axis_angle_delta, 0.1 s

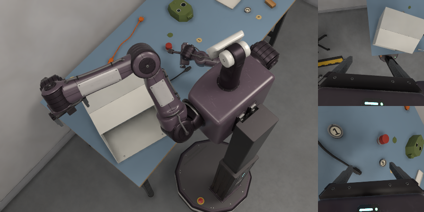R 534 -202 103, 46 -20 -87, 61 -64 47, 110. L 370 490 598, 0 0 -100, 0 -100 0, 110. Base. Camera -274 497 1700, 37 -22 -90, -64 -77 -7

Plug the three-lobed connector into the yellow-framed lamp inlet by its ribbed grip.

right position: -0.2 -0.7 0.1; rotation: 0.34 -0.05 -0.94 17.3
left position: 0.0 0.0 0.0
base: 0.0 0.0 0.0
